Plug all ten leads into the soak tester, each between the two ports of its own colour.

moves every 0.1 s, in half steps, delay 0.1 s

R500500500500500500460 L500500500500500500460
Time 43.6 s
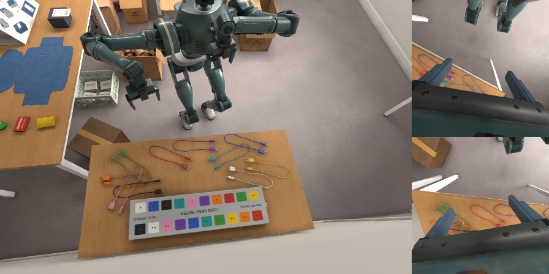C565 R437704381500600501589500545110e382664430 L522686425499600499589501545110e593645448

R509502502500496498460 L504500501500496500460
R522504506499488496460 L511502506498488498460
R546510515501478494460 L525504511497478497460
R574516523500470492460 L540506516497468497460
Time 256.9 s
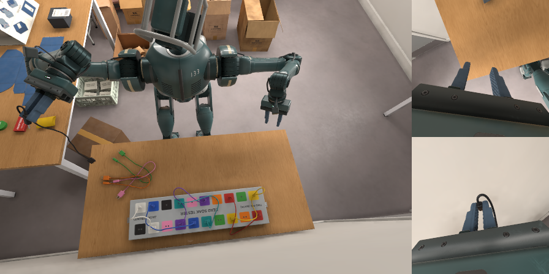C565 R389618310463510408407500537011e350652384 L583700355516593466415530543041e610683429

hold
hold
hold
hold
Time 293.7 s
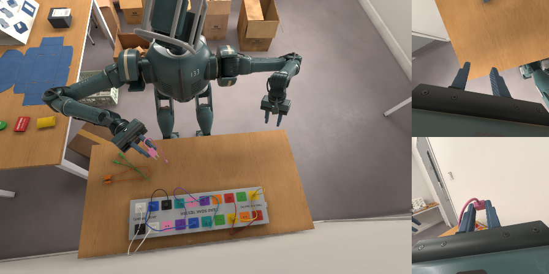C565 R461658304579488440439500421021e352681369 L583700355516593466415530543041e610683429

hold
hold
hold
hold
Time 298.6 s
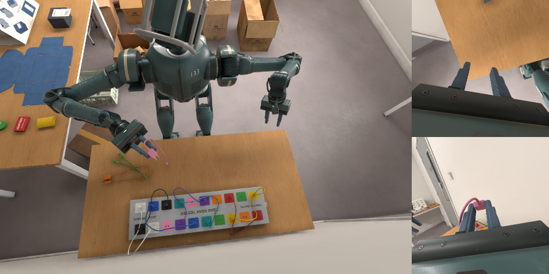C565 R461659303579490439439501421021e352683368 L583699355516593466415530543041e610683429

R503566456526512517500e510480479
R504576450528514516500
R503580448530514516500
R503582448528516516500
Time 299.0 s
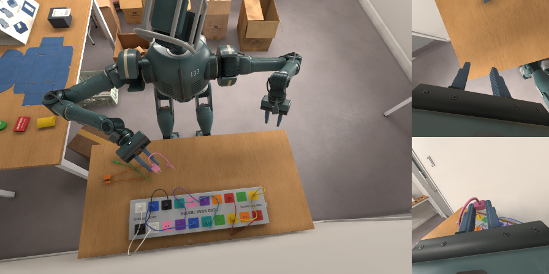C565 R462674293573512433432509427021e355679364 L583699355516593466415530543041e610683429

R503580448526518517500e530502461 Le500500498
R503580448526520515500e534500458
R503580448526522515500
R503580448524524515500
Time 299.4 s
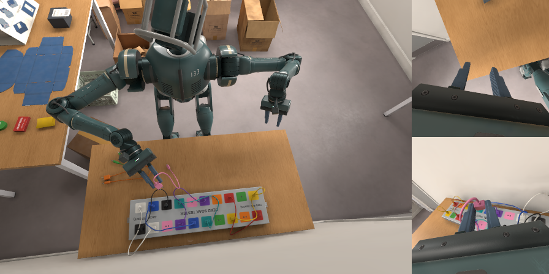C565 R462689283563531429423513438021e361680355 L583700355516593466415530543041e610683429

R503580448522524516500
R503582448519524514500
R504580450519526514500e556512457
R504582450517528515500e561512458
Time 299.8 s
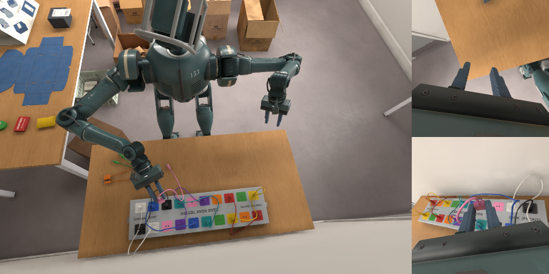C565 R463709270543552426410512457021e371683346 L583699355516593466415530543041e610683429

R504580452516530515500e563518462
R503586458514530515500e568526465
R501586467512528516500e565528472
R501578477509524512500e555526480
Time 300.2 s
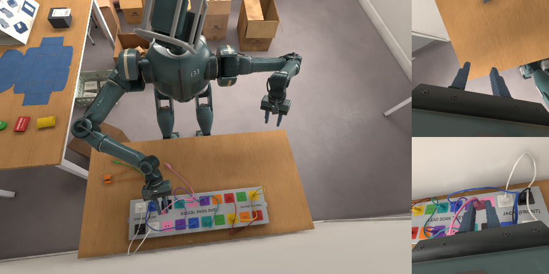C565 R464728261519564426402505479021e385687337 L583700355516593466415530543041e610683429

R501566485506518507500e542522487
R500546492503510503500
R499528496
R500512498
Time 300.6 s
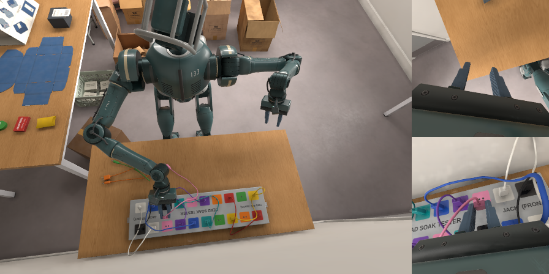C565 R464740258507568427400500490021e395692334 L583700355516593466415530543041e610683429

hold
hold
hold
R502498483500498502500
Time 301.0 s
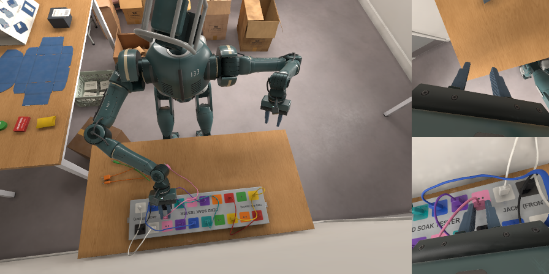C565 R464741257508568427401500490021e395693334 L583699355516593466415530543041e610683429

R505498468502496502500
R507500464
R504502471
R502506479
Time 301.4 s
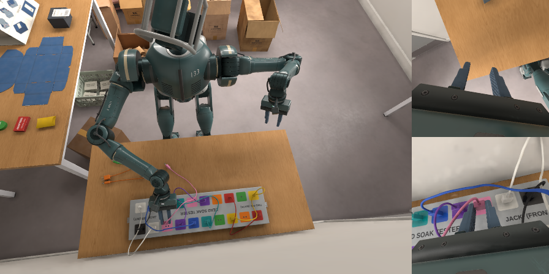C565 R465741251508569428401500488021e398693333 L583699355516593466415530543041e610683429

R502508489
R501510496
R500510500
R500512500
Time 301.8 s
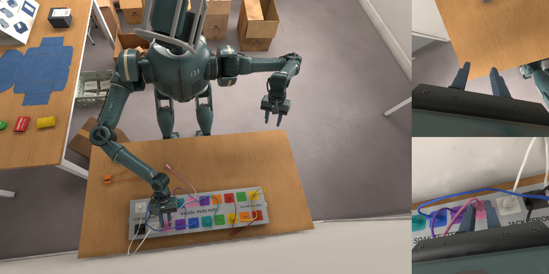C565 R465743249508568428401500488021e401693332 L583699355516593466415530543041e610683429

R500514500
R500520500
R500528500
R500528500
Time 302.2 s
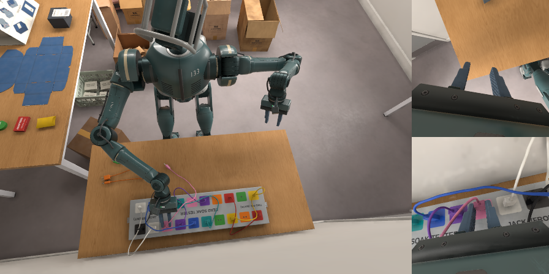C565 R465745249508568427401499488021e401694332 L583699355516593466415530543041e610683429

hold
hold
hold
hold
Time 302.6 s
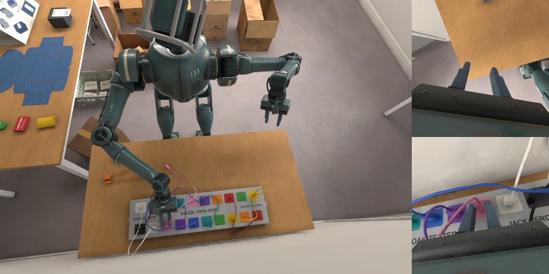C565 R465746249508568427401499489021e401695333 L583699355516593466415530543041e610683429

hold
hold
hold
R502528500
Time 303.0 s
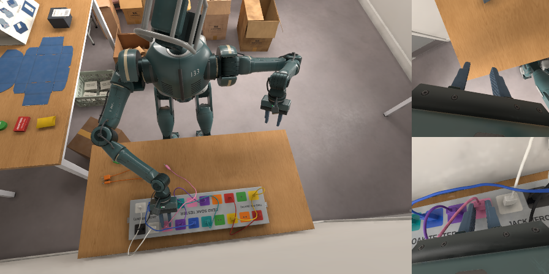C565 R465746249508568427401499489021e401695333 L583699355516593466415530543041e610683429

R502542500
R502548500
R502552500
hold
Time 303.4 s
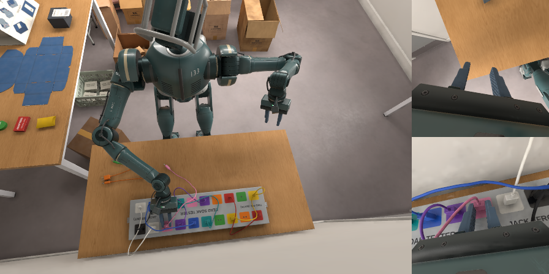C565 R465747249508566426401500489021e401697333 L583699355516593466415530543041e610683429

R500540502
R500526502
R502508502
R502502502
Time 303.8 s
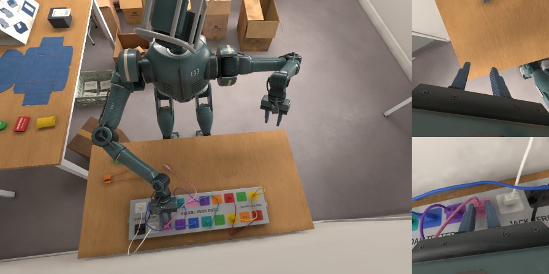C565 R465747249508567426401500489021e401697333 L583700355516593466415530543041e610683429

R502496502
hold
hold
R502496502502498502514
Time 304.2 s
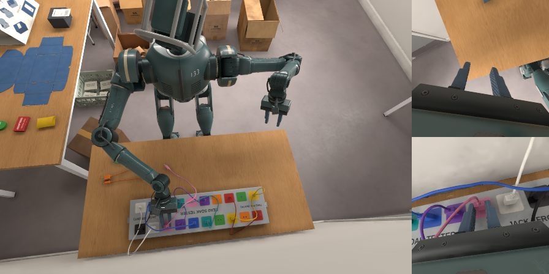C565 R465747249508568427401500489021e401696333 L583699354516593466415530543041e610683429

hold
hold
hold
R497498505
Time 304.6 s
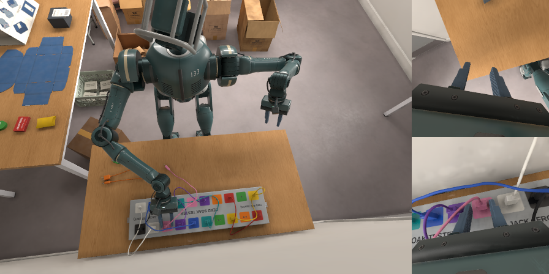C565 R465747249509568428401499488035e401696333 L583699355516593466415530543041e610683429

R497488513
R496474528502498502497
R495458542508496507500e472466502
R493448555515492513500
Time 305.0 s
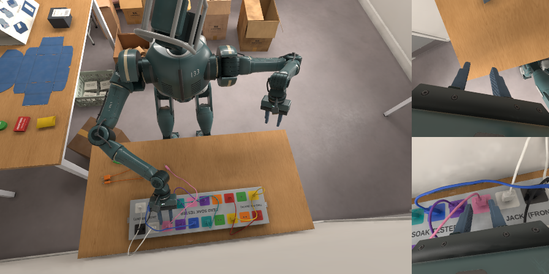C565 R465743253508570429401498487032e399694333 L583699354516593466415530543041e610683429

R493446563522490518500
R494452569527486521500
R494460575529484520500
R495470581531484520500
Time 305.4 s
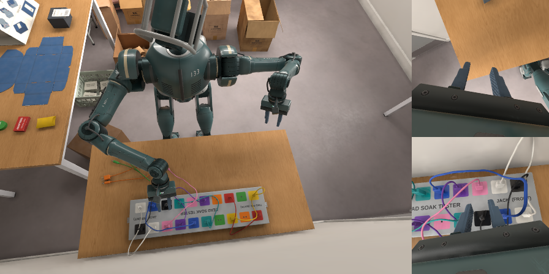C565 R463732267504581442403488477032e394685333 L583699355516593466415530543041e610683429

R495482583531484520500
R496492585530484518500
R496500587530482516500
R496506587530482516500e500484500 Le500498500
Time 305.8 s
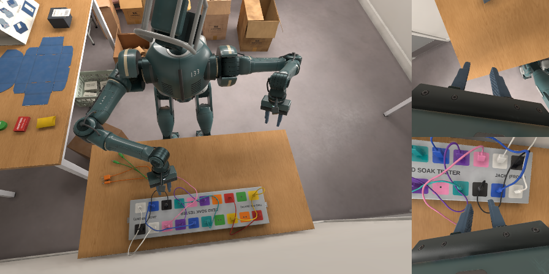C565 R462728285498592461409482462032e393679333 L583699355516593466415530543041e610683429

R496510585530482516500
R496514585532482514500
R495520583532480514500
R496532579533480511500
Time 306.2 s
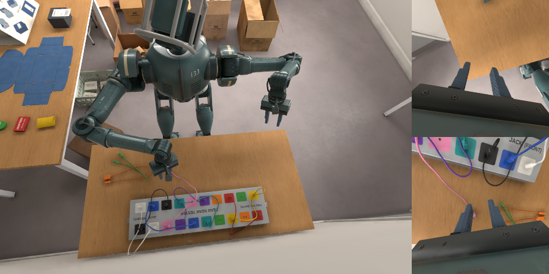C565 R461730302493597478416482448032e393677333 L583699355516593466415530543041e610683429

R498548568533482509500
R498560549533482509500
R498562529532482507500
R499554515528484506500
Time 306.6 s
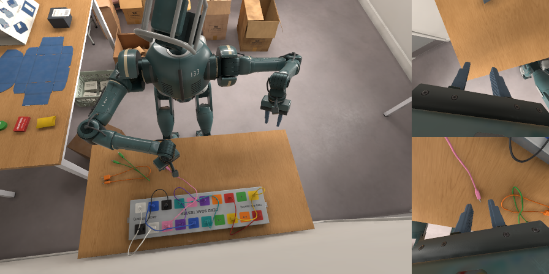C565 R460741317486599504428492432032e395682333 L583699355516593466415530543041e610683429

R499536506522486506500
R500520502513490503500
hold
R500502500
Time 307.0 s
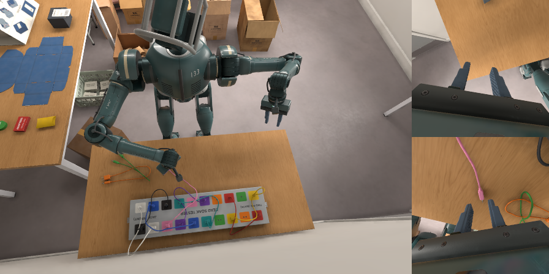C565 R460748318481597516434500425032e399687332 L583699355516593466415530543041e610683429

hold
hold
R498508500505502505500
R497516503510502510500
R493528504518504517500
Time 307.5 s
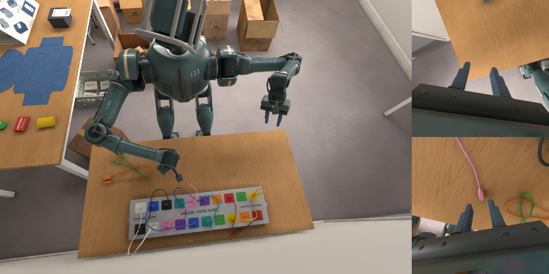C565 R460748318481597516434500425032e400687332 L583699355516593466415530543041e610683429

R493534504521504522500e547510492
R493538504524504526500e561498489
R495536503522504524500e565500490
R496530501516504519500e556506494
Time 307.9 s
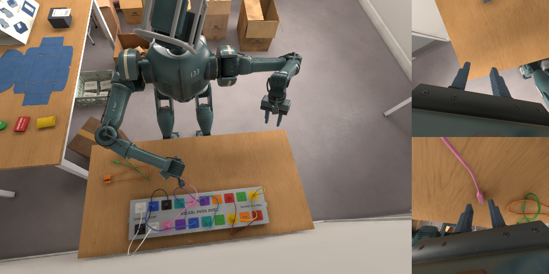C565 R458756319467589532432501427032e410689330 L583700355516593466415530543041e610683429

R498524502513502514500e541508499
R500516500e528504498
R502510500500500502500e512496499
hold
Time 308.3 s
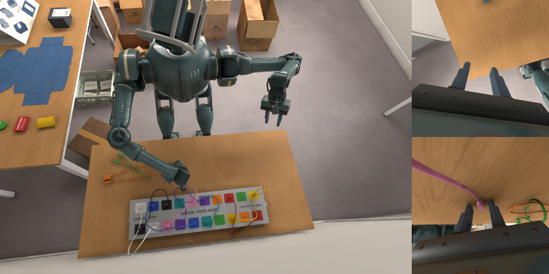C565 R458761319458581542430500428032e419690329 L583699355516593466415530543041e610683429

R500508500498500500468
hold
hold
R494508493
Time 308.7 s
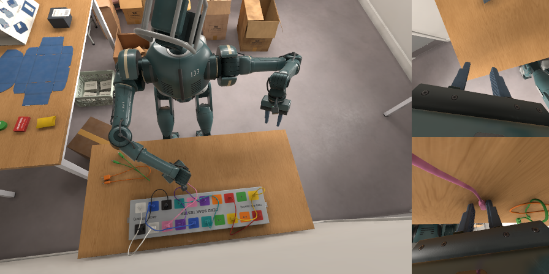C565 R459761320457580542430500428020e420689329 L583700355516593466415530543041e610683429

hold
hold
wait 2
R495500497
R495490497498500498500
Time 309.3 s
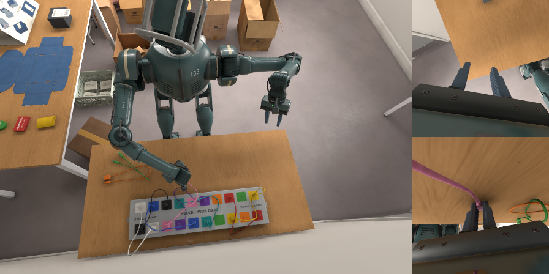C565 R459761320458580542430500428011e420689329 L583699355516593466415530543041e610683429

R499472496494500493500
R503458495487500488500
R510456490481500479500
R513458483476500474500
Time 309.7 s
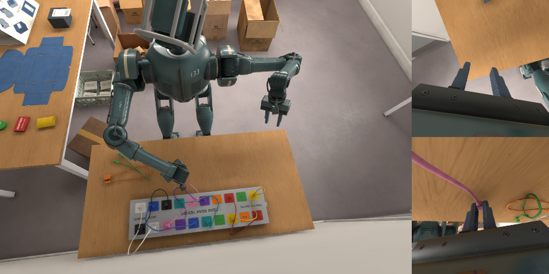C565 R458755319461584537430500428011e415685329 L583699354516593466415530543041e610683429

R517462476474500473500
R520466471474500473500
R522472469474500473500
R524476468474500473500
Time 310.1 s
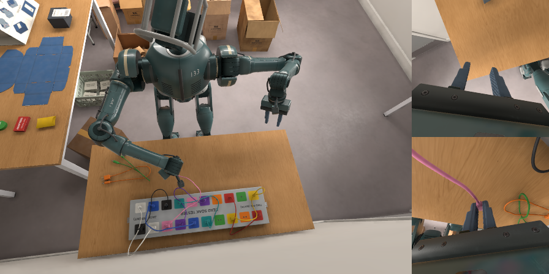C565 R462747314479596520430500428011e405679330 L583699355516593466415530543041e610683429

R523478466474500473500
R525480464474500473500
R525484464474500473500
R527484464473500471500
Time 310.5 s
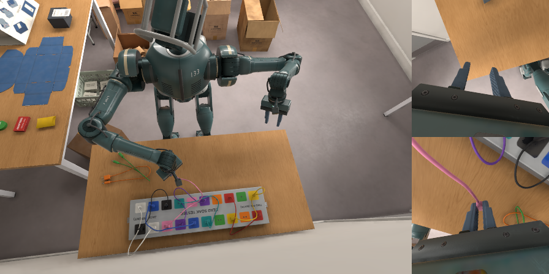C565 R467742307499600500430500428011e398676332 L583699355516593466415530543041e610683429

R527486464474500473500
R527486464474500473500
R527486464474500473500
R527488464474500473500
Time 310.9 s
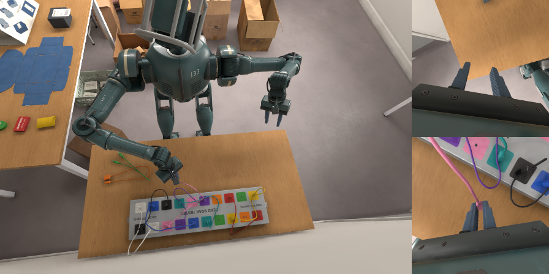C565 R473739299520596481430500428011e392678334 L583699355516593466415530543041e610683429

R527488464474500473500
R527486464471500471500
R526490462471500471500
R526494462474500473500
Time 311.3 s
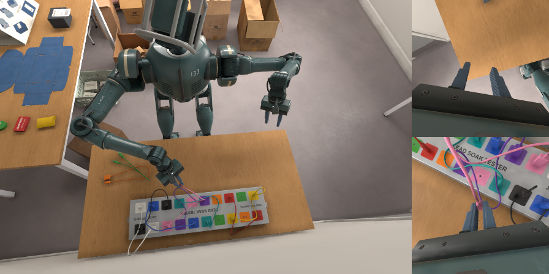C565 R479736292537586465430500428011e387682336 L583699355516593466415530543041e610683429

R525504462474500473500
R521514465474500473500
R513522473479500478500e494546511
R506526482484500485500e494540511
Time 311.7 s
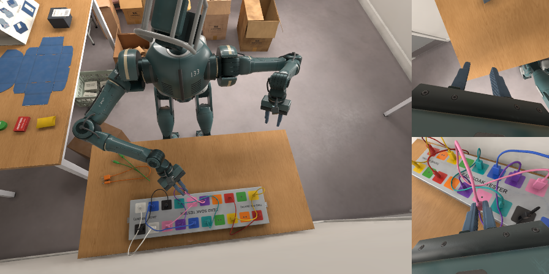C565 R485737283555565448431500428011e385691338 L583699355516593466415530543041e610683429

R502522491e499526506
R502514498498500498500e499516504
R500506498e502502500
hold
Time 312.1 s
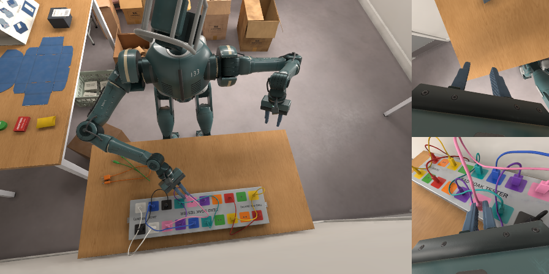C565 R486741280559557443431500428011e385697339 L583699355516593466415530543041e610683429

R500500500
hold
hold
hold
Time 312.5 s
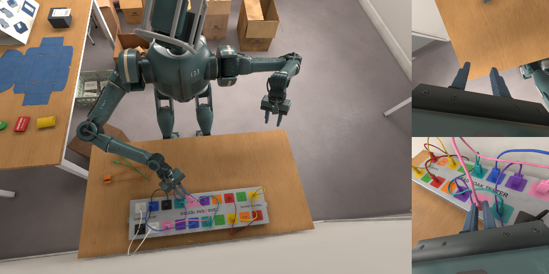C565 R486741280559558443431500428011e385696339 L583699355516593466415530543041e610683429

hold
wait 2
R514500489505500505500
R528498480510498510500
R530498477508498509500
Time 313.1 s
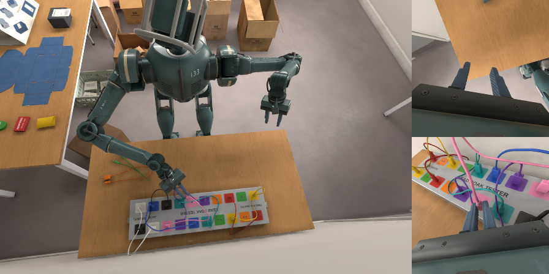C565 R487742279558559444431500428011e387695338 L583699355516593466415530543041e610683429

R523500483
R514504489
R509506492500500500500
R503508497
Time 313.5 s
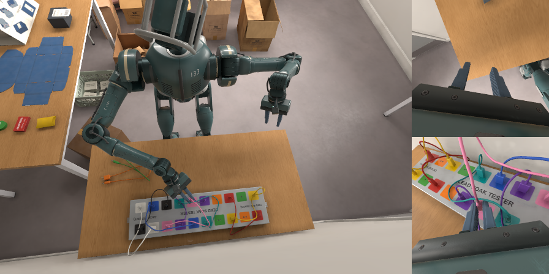C565 R492742275556563447431500427011e394693334 L583699355516593466415530543041e610683429

R500510500
R500512500
R500514500
R500518500
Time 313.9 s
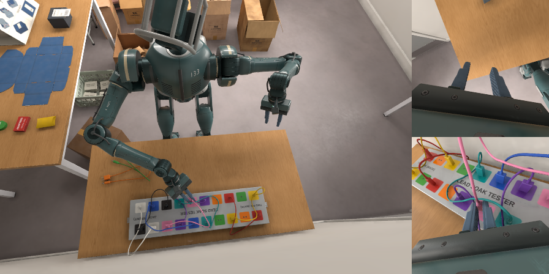C565 R492743275556563447431500427011e394694334 L583699355516593466415530543041e610683429

R500522500
R500518502
hold
hold
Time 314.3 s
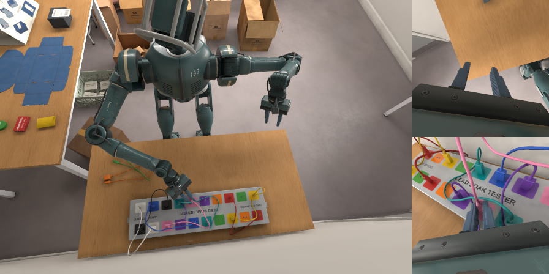C565 R492746275556563446431500427011e395696335 L583699355516593466415530543041e610683429

R500524500e506502499
R502536500
R502540500
R500544500
